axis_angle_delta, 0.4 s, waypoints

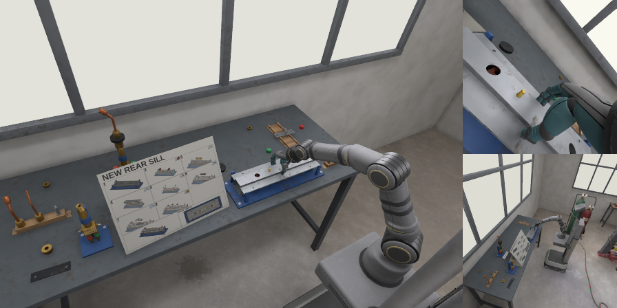R 573 91 75, 0 0 -100, 100 -1 0, 54, tips 13 6 105, 19 73 106, 7 73 105. Base. Camera -87 748 960, 63 -39 -67, -48 -88 7

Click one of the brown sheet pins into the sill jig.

position: 0.0 0.0 1.2; rotation: -0.37 0.93 0.00 0.1; gripper: 5.9; thumb: 0.0 -0.3 0.0; index: 0.1 0.2 0.0; middle: -0.1 0.2 0.0
base: 0.0 0.0 0.0
